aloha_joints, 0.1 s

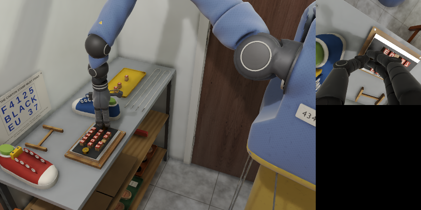R joints 26 124 -69 124 -42 6 59, 263 -758 886, 1 0 -100, 75 66 1, 0, tips 0 -8 176, 15 4 177, -15 5 177. Torso joints 686. Base. Camera 856 -39 1670, -64 -47 -60, -61 80 2
[0.447, 2.159, -1.197, 2.163, -0.740, 0.107, 1.026, 0.00, 0.000, -0.008, 0.176, 0.015, 0.004, 0.177, -0.015, 0.005, 0.177, 0.686, 0.000, 0.000, 0.000]

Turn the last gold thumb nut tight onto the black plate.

[0.482, 2.144, -1.210, 2.163, -0.778, 0.093, 1.459, 0.00, 0.000, -0.007, 0.175, 0.015, 0.004, 0.178, -0.015, 0.004, 0.177, 0.686, 0.000, 0.000, 0.000]
